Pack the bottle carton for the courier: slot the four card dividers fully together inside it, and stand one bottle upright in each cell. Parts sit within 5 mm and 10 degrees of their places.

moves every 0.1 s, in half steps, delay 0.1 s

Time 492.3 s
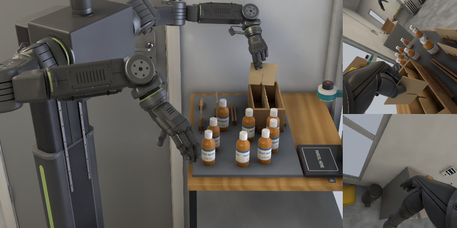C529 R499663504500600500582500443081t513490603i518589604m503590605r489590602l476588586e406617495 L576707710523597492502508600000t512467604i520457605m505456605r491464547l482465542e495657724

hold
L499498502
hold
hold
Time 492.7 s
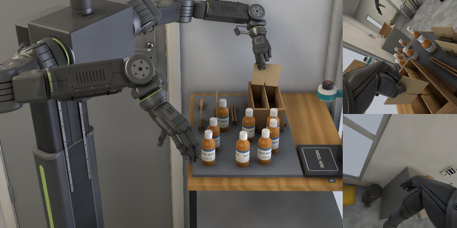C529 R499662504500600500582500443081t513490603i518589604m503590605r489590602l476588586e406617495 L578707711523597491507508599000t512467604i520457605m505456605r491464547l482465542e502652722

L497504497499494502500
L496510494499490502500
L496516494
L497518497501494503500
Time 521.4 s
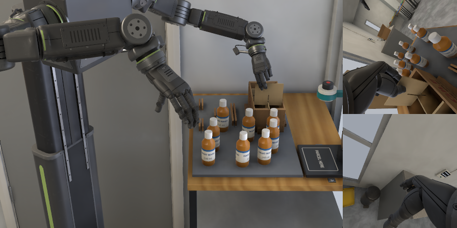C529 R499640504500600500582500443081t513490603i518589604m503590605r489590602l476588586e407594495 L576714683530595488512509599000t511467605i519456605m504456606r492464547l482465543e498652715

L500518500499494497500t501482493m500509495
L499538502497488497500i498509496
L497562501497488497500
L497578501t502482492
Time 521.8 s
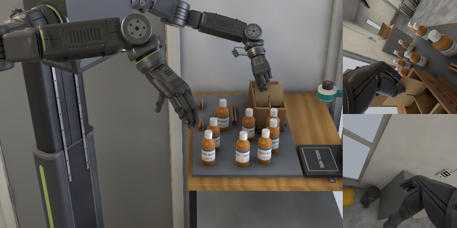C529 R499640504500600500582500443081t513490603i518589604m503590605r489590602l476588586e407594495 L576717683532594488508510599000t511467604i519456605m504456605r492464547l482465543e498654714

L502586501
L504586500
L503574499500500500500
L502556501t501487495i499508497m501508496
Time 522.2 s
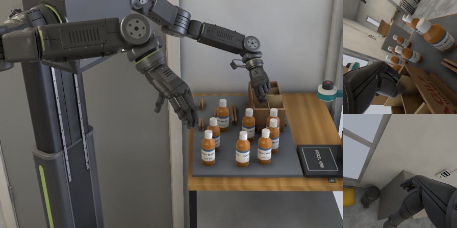C529 R499640504500600500582500443081t513490603i518589604m503590605r489590602l476588586e407594495 L576731683533594488506511599000t512466604i519456605m503456605r492464547l482465543e499662707

L500536500t500495499i500503499m501502499
L500522500t500501500i500499500m500499500
L500514500t500501500
Lt500501500i500498500m499498500
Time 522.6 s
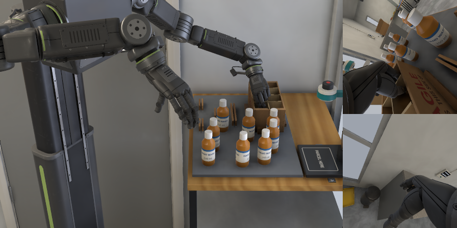C529 R499640504500600500582500443081t513490603i518589604m503590605r489590602l476588586e407594495 L576735683533594488506511599001t511468605i519455606m504455605r492464547l482465543e500663704

Lt500501500i500497500m499497500
Lt500505500i499493500m499494500r500501501l500500501
Lt501510500i500491500m500491500l501502502
Lt501507500m501492500r500502505l500502504
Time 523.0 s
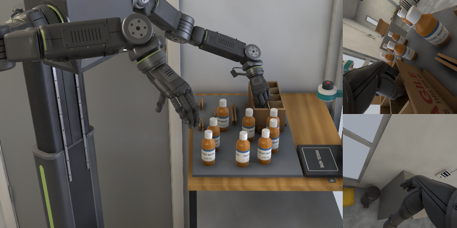C529 R499640504500600500582500443081t513490603i518589604m503590605r489590602l476588586e406594495 L576736683533594488506511599012t511473605i518449606m503449605r492465548l482466544e501664704

Li501496500m502495500r500501504l500501503
Lt501499500i501500500m502500500l500500502
L497486501t501504500i501496500m501496500r500500502l500500501e499488511
L497468501t500507500i500492500m500493500l500500501e494480523
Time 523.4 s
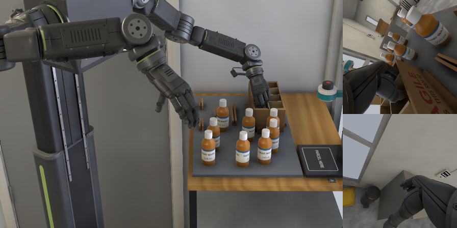C529 R499640504500600500582500443081t513490603i518589604m503590605r489590602l476588586e406594495 L576736683533594488506511599019t512476605i520445606m505445605r492466551l482467547e501664704

L497450501499494502500t500507500i500493500m500493500r500500502l500500501
L496442498498486504500l501500501
L495442496497476505500r500500502l501500501
L494446493496466509500l500500501
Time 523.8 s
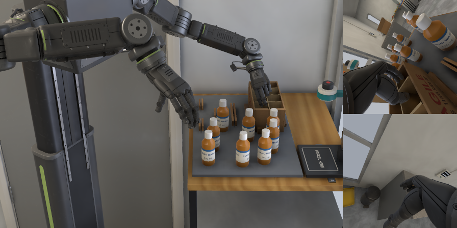C529 R499640504500600500582500443081t513490603i518589604m503590605r489590602l476588586e406594495 L576728683532594490500511599033t512483605i520438606m505438605r492466554l482467548e497659710

L492452488495458511500l500500502
L491454482495454511500r500500501
L487460476493454510500
L484462473493454510500e476458537
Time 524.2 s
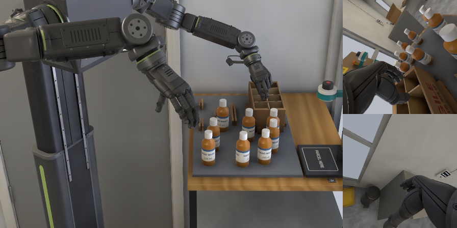C529 R499640504500600500582500443081t513490603i518589604m503590605r489590602l476588586e406594495 L575720681528596495475512596033t512484605i520438606m505438605r492466555l482467550e491654717

L480468467493454510500
L477474463495454511500
L476480460495452511500
L475484458492454512500e517438521
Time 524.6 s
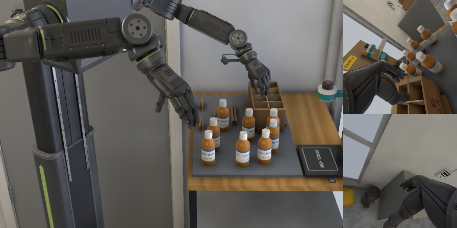C529 R499640504500600500582500443081t513490603i518589604m503590605r489590602l476588586e406594495 L572716677524597499453512588033t512484605i520438606m505438605r492466555l482467550e489648721

L474488455492454512500e504472511
L473490454490454511500e478524496
L474492455492454512500
L477494459493452510500
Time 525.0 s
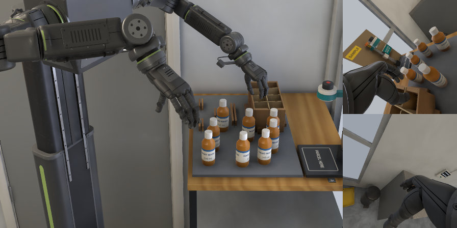C529 R499640504500600500582500443081t513490603i518589604m503590605r489590602l476588586e406594495 L568715669516599500429511570033t512484605i520438606m505438605r492466555l482467550e488645723

L478498461495452511500
L478498461495452511500
L479500459495452511500
L477502459495452511500
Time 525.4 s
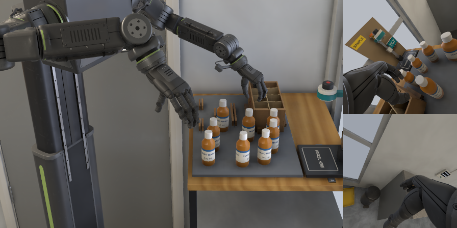C529 R499640504500600500582500443081t513490603i518589604m503590605r489590602l476588586e406594495 L564715663510599501415508551033t513484605i520438606m505438605r492466555l482467550e481656718

L478506461495454511500
L480512467495456511500
L485512475496466509500
hold
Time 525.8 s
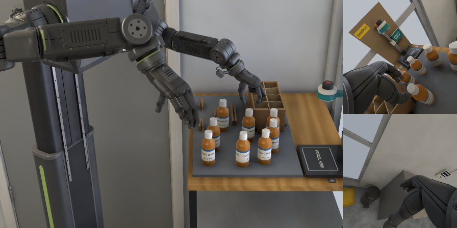C529 R499640504500600500582500443081t513490603i518589604m503590605r489590602l476588586e407594495 L561716657504600500404504527033t513484605i520438606m505438605r492466555l482467550e476669709

hold
hold
hold
hold
hold
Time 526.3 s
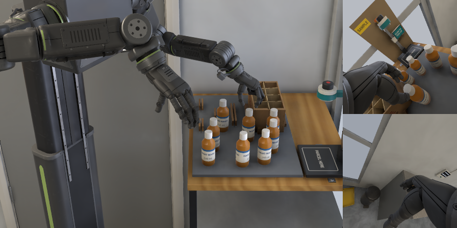C529 R499640504500600500582500443081t513490603i518589604m503590605r489590602l476588586e406594495 L560717656502600499402502522033t513484605i520438606m505438605r492466555l482467550e476672705

L499500502
L498500504
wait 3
L497500501
L497510501
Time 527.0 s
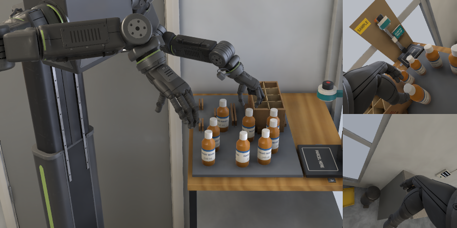C529 R499640504500600500582500443081t513490603i518589604m503590605r489590602l476588586e406594495 L560717656502600499402502522033t513484605i520438606m505438605r492466555l482467550e475672706

L497524501
L499536502
L499540502t500497500i500504500m500503500
L497534501t500491500i500506500m500509500
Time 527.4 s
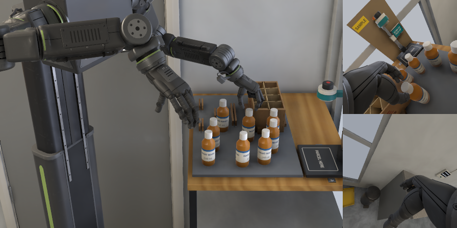C529 R499640504500600500582500443081t513490603i518589604m503590605r489590602l476588586e406594495 L561722656502600499402502522032t513483605i520438606m505438605r492466555l482467550e475673704

L497524501t500494500i500506500m500508500
Lt500495500i500506500
Lt500500499
Lt501493498i500503499m500503499l500500499
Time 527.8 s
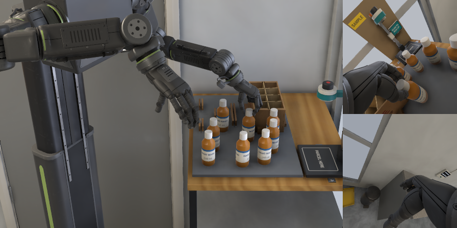C529 R499640504500600500582500443081t513490603i518589604m503590605r489590602l476588586e406594495 L560725656502600499402502522021t512478605i520444606m505445605r492466555l482467550e474674703

Lt502486496i499506498m500506498r500500497l501500498
Lt502484495m500506497
Li499507498l501500498
L497490501t501484496i499509498m500506498r500500498l501500498
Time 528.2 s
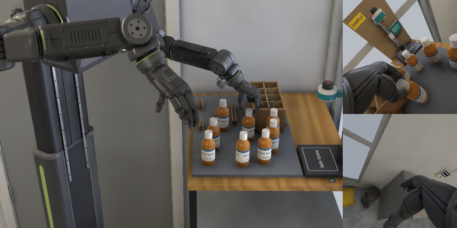C529 R499640504500600500582500443081t513490603i518589604m503590605r489590602l476588586e406594495 L560725656502600499402502522018t513476604i520444606m505447605r492466553l483467548e474674703

L497470501t501485496i499509497m500507498r500500498
L493440506501498498500r500500498l500500498
L486406516t502484495i498510497m500508497r500500498l500500498
L480384535r500500498
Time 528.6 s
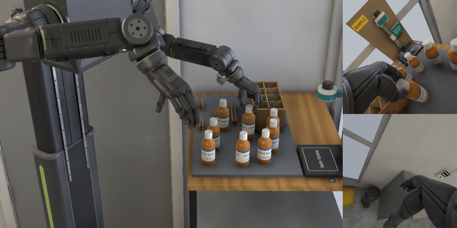C529 R499640504500600500582500443081t513490603i518589604m503590605r489590602l476588586e406594495 L560720656502600500402502521018t512476604i520445605m505447605r492466551l483467546e474673704

L477374555500498500500r500500498l500500498
L485384579500496500500t502483495r500499498
L499404601500494500500
L522432620500494500500
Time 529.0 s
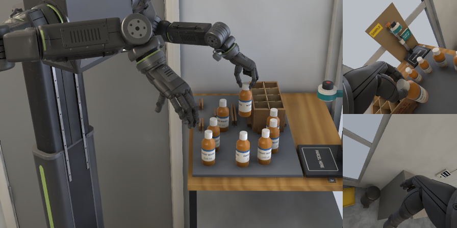C529 R499640504500600500582500443081t513490603i518589604m503590605r489590602l476588586e406594495 L558699668503600499402503519018t513476604i520445605m506447605r492465548l482467544e471664714

L541458629502492501500
L561478630502492501500r499499499l500499500
L574490627500492500500
L584494623500492500500
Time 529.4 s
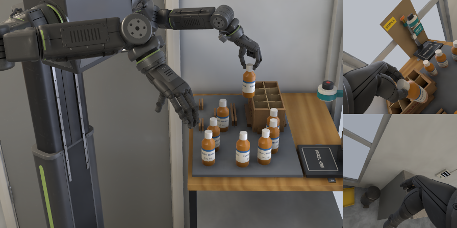C529 R499640504500600500582500443081t513490603i518589604m503590605r489590602l476588586e406594495 L564694686502600500401502516018t513476604i520445605m506447605r492465548l482467544e471659718

L588498620
L590500614501494498500r500499499l500499499
L590508610501494498500e578466503
L578514593
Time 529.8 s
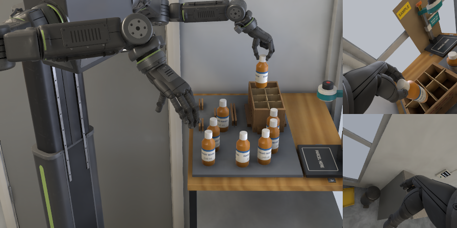C529 R499640504500600500582500443081t513490603i518589604m503590605r489590602l476588586e406594495 L581694707502600499401502512018t513476604i520445605m506447605r491464547l482465543e483653720

L558524571
L534524545
hold
hold
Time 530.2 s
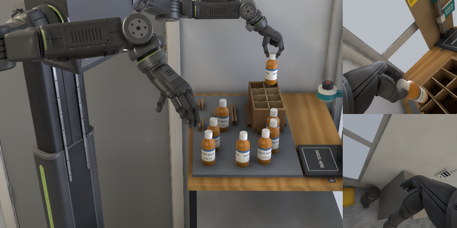C529 R499640504500600500582500443081t513490603i518589604m503590605r489590602l476588586e406594495 L589698716502600499401502511018t513476604i520445605m506447605r491464547l482465543e490650720

hold
hold
hold
hold
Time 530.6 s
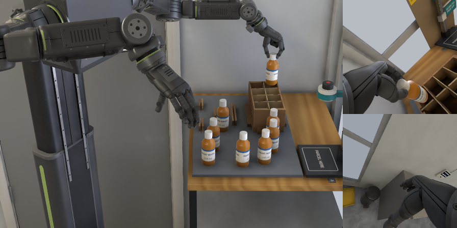C529 R499640504500600500582500443081t513490603i518589604m503590605r489590602l476588586e406594495 L589699717502600499401502511018t513476604i520445605m506447605r491464547l482465543e491650719

hold
L496496498
L495496496
hold
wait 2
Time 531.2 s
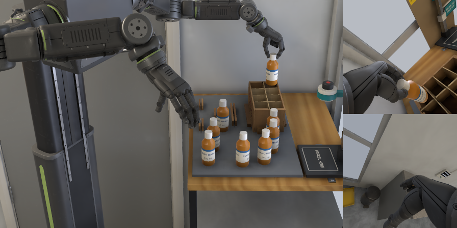C529 R499640504500600500582500443081t513490603i518589604m503590605r489590602l476588586e406594495 L589699717502600499401502511018t513476604i520445605m506447605r491464547l482465543e491650719

hold
L497506503
L497518503
L497530503
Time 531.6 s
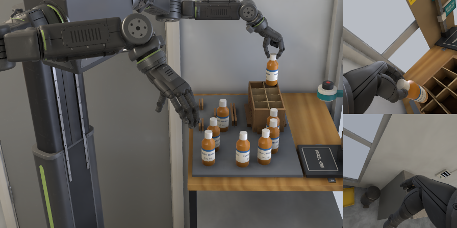C529 R499640504500600500582500443081t513490603i518589604m503590605r489590602l476588586e406594495 L589699717502600499401502511018t513476604i520445605m506447605r491464547l482465543e491651719

L497540501
L497564501
L497586501500500500500
L497598501
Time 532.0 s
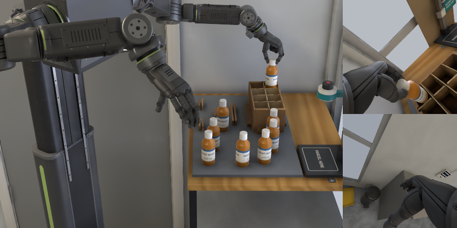C529 R499640504500600500582500443081t513490603i518589604m503590605r489590602l476588586e406594495 L589706717502600499401502511018t513476604i520445605m506447605r491464547l482465543e491653718

L496594498
L496570498
L496546498t502487496i499507498m499506497
L496522500t501496499i500503499m500502499
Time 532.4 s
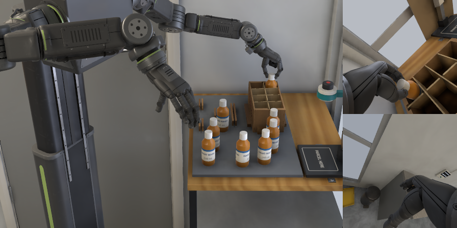C529 R499640504500600500582500443081t513490603i518589604m503590605r489590602l476588586e406594495 L589722717502600499401502511018t513476604i520445605m506447605r491464547l482465543e495659712

L497510501t500501500i500499500m500499500
Lt500501500i500498500m501498500
Lt500501500i500498500m500498500
Lt500502500i500498500m500497500
